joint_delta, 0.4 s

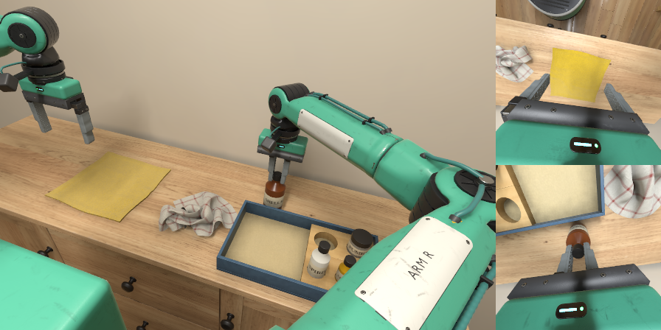R joints 95 35 -92 87 94 -91 52, 656 -184 113, 0 0 -100, 0 100 0, 21. L joints 115 59 -95 118 109 -98 60, 480 274 226, 0 0 -100, 0 100 0, 110. Torso joints 527. Base. Camera 71 -267 561, 78 22 -58, 32 -95 7

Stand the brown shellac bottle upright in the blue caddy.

R531497499494524481498496 L501500501500501499500500 B500500500
